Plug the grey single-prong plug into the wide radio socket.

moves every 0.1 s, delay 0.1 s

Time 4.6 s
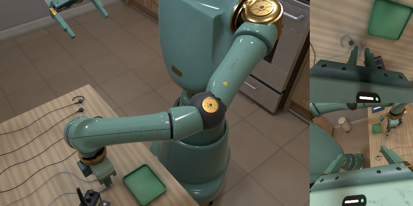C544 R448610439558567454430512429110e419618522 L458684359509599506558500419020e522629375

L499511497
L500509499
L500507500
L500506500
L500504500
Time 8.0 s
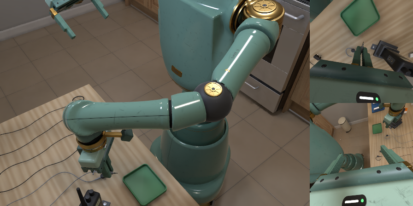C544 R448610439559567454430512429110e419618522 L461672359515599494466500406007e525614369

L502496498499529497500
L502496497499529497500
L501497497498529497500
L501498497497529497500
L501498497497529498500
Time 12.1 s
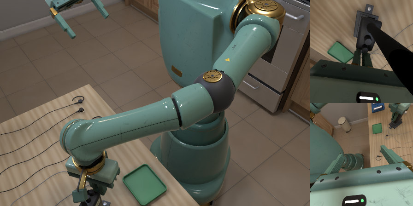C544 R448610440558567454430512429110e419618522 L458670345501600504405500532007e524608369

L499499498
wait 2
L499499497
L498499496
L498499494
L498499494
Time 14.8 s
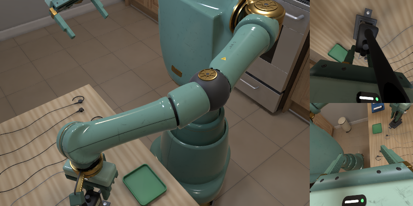C544 R448610439559567454430512429110e419618522 L457669343501600503405500532036e522607370

R501499501 L502480506495500502500
L503471509490500504500
L506466516485500506500
L508467522483500506500
L508472524483501506500
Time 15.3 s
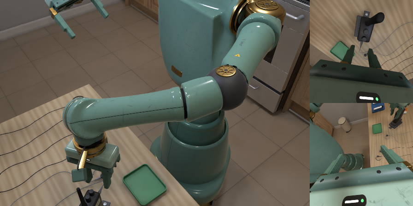C544 R448610439559567454430512429110e419618522 L458657348495599486405500532040e534598363

L507479521485500505500
L505488514490500503500
L502494506495500501500
L501498502
hold
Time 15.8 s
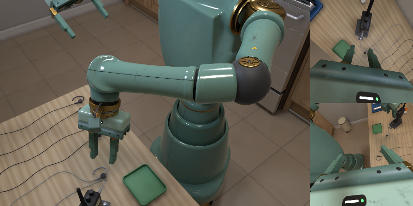C544 R448610439559567454430512429110e419618522 L461649355489594467405500532040e538594362

hold
hold
hold
hold
hold
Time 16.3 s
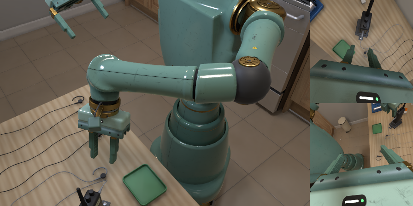C544 R448610439559567454430512429110e419618522 L461649355489594467405500532040e538594362

hold
hold
hold
hold
hold
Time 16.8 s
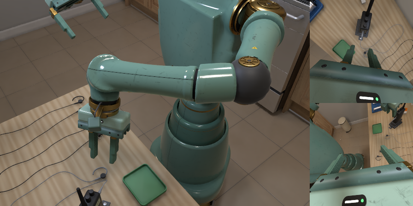C544 R448610439559567454430512429110e419618522 L461649355489594467405500532040e538594362

done
